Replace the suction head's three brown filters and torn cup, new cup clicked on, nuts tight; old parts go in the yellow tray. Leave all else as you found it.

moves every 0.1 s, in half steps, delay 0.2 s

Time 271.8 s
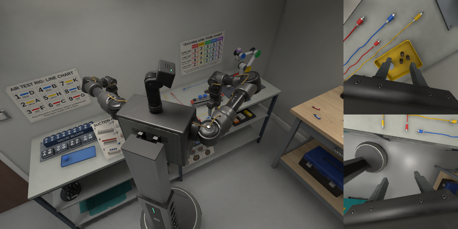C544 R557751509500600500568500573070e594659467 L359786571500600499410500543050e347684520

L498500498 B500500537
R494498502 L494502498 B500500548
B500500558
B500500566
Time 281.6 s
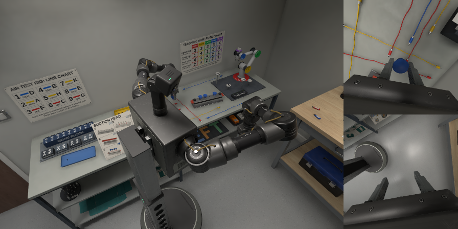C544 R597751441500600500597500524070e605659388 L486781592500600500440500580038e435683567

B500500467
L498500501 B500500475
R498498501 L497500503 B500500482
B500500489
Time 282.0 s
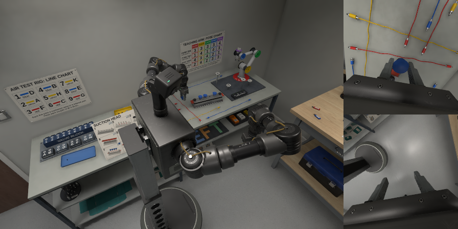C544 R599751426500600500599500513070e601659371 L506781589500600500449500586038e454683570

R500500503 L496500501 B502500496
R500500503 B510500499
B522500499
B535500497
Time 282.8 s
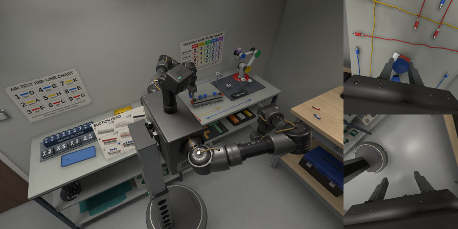C544 R614751429500600500600500509070e612659371 L526780594500600500453500588038e473683576

R496498498 B563500494
B559500494
B554500495
B544500496
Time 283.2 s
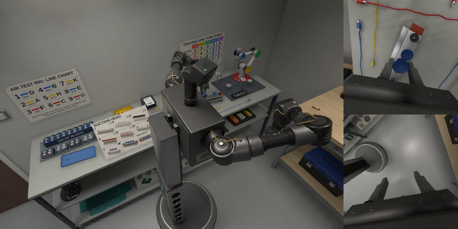C544 R638751438500600500600500508070e634659380 L553781604500600500454500589038e498683587

B533500497
B520500497
hold
hold
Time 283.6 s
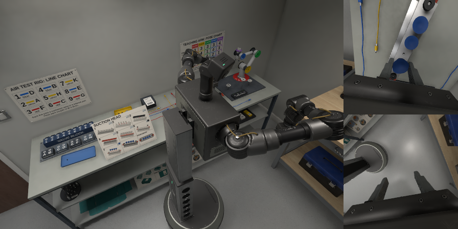C544 R655752443500600500600500507070e651659386 L572781611499600500455500589038e518683594

hold
hold
hold
hold
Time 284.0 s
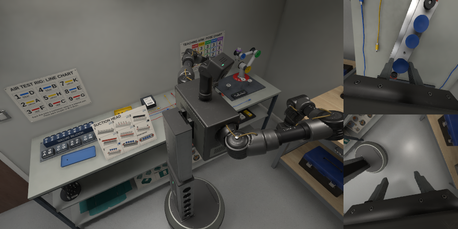C544 R654751442500600500600500507070e653659386 L571780610500600500455500589038e520683595

hold
hold
hold
hold
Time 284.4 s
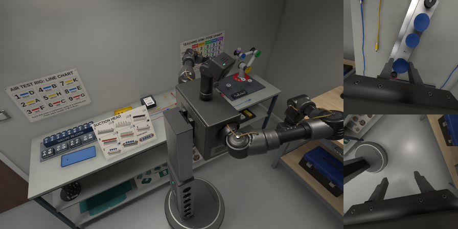C544 R655751443500600500600500507070e653659386 L572781611500600500455500589038e520683595

L493506504500498500500
L483510508500496500500
L480510508
L486506505500498500500
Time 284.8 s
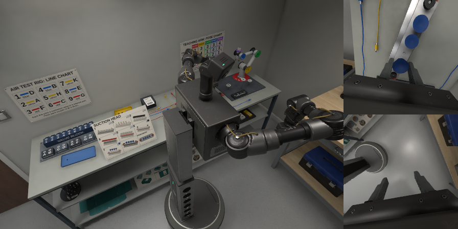C544 R655751443500600500600500507070e653659386 L571781611500600500454500589038e520683595

L491504503
hold
hold
hold
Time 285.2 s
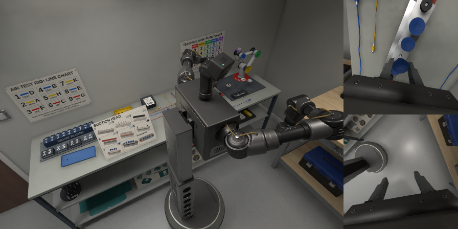C544 R654751443500600500600500507070e653659386 L568783612500600500453500588038e518683595

hold
hold
hold
L500516500
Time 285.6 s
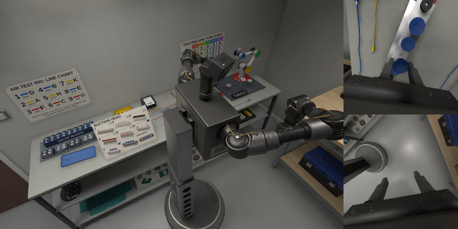C544 R655751443500600500600500507070e653659386 L568783612500600500453500588038e518684595

L499532499
L499538499
L501528499
L500514500
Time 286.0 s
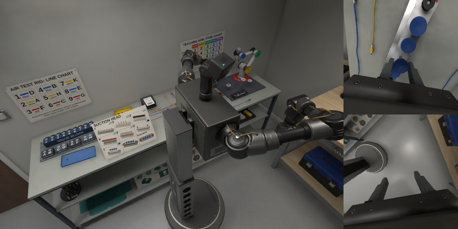C544 R655751443500600500600500507070e653659386 L568787612500600500453500588038e518685595

hold
hold
hold
hold
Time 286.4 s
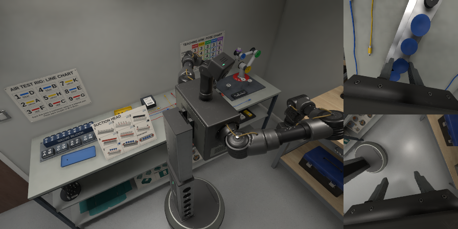C544 R655751443500600500600500507070e653659386 L568790612500600500453500588038e519687595

L500502500
hold
L501504499
L501506499
L500510500
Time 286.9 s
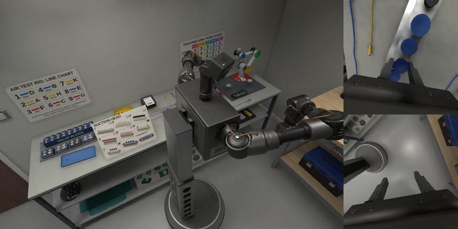C544 R655751443500600500600500507070e653659386 L568790612500600500453500588038e519687595

L500510500
L499510499
L500510500
L500510500
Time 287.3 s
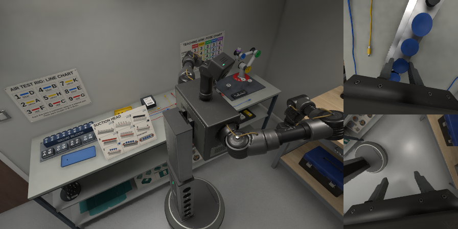C544 R655751443500600500600500507070e653659386 L568792612500600500453500588038e520688595

L500510500
L500508500
hold
hold
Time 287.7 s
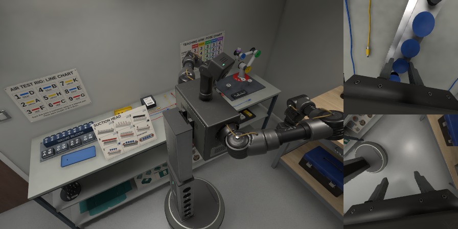C544 R655751443500600500600500507070e653659386 L568793612500600501453499588038e521689594

hold
L500504500
L500502500
L500498500
L500496500
hold
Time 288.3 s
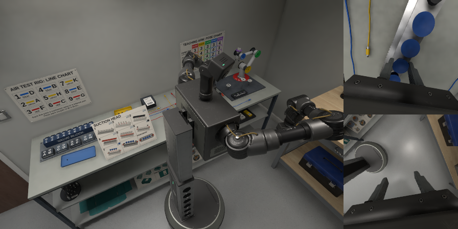C544 R655751443500600500600500507070e653659386 L568793612500600501453499588038e521689594

hold
L500498500
L500500500499500499516
hold
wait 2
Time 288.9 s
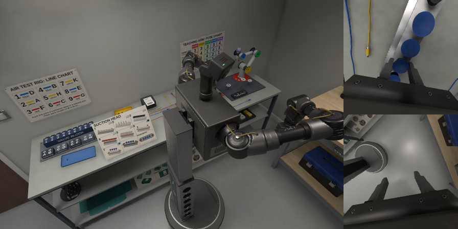C544 R655751443500600500600500507070e653659386 L568793612500600501453499588038e521689594

L500496500
L499474499
L500450497500500500515
L501430499
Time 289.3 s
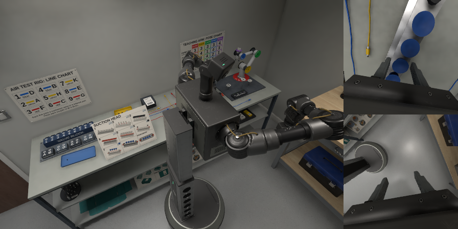C544 R655751443500600500600500507070e653659386 L568793612500600500453500588054e520689594

L500422500500500500524
L500422500
L500430500499500501522
L500446500
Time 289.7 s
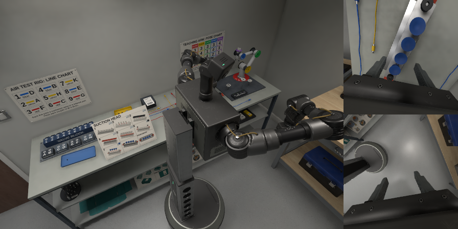C544 R655751443500600500600500507070e653659386 L568781612501600500453500588083e516683595

L500460500499500501504
L500474500
L500484500
L500490500
